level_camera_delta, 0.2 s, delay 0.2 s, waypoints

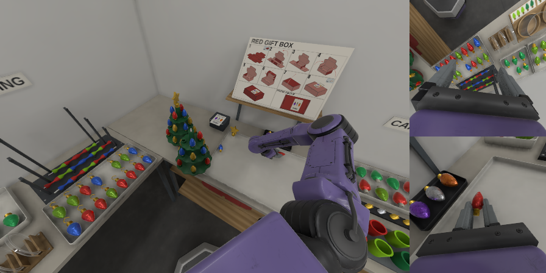R 442 666 500, 82 56 14, 16 0 -99, 26. L -553 286 108, 0 100 0, -96 0 -27, 94. Base. Head -28 46. Camera 711, 0 72 69, 100 0 0

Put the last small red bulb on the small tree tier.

R380490450500470500496 L500500500 B500500500 E500499
